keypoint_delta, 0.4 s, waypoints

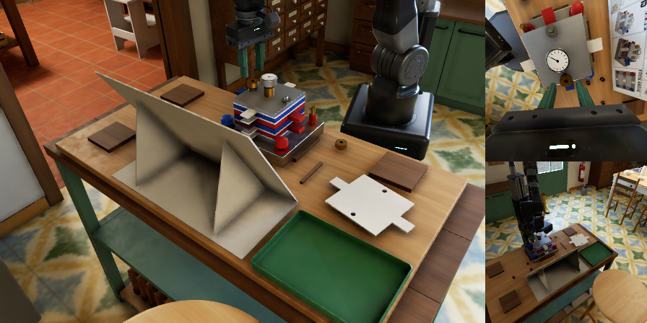R -2 440 925, 0 100 0, -78 0 -63, 39. Base. Camera 645, -4 62 78, 100 6 0

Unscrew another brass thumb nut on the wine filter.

R500487500511501448488501552 B500500500
